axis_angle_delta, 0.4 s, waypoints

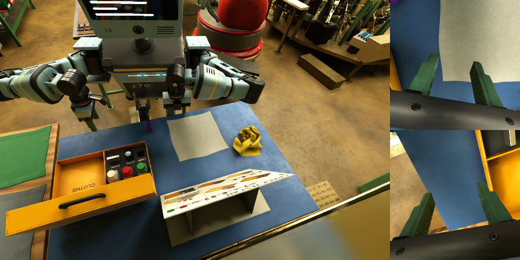R 363 -226 166, 1 0 -100, 100 8 1, 59. L 345 123 163, 0 1 -100, 1 100 1, 45. Base. Camera 920 90 812, -59 13 -80, 13 99 6

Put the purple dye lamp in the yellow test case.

right position: 0.1 0.1 0.1; rotation: -0.88 -0.47 -0.07 0.1
left position: 0.0 0.0 0.0; rotation: 0.92 -0.27 0.30 0.1
base: -4.5 5.8 5.6
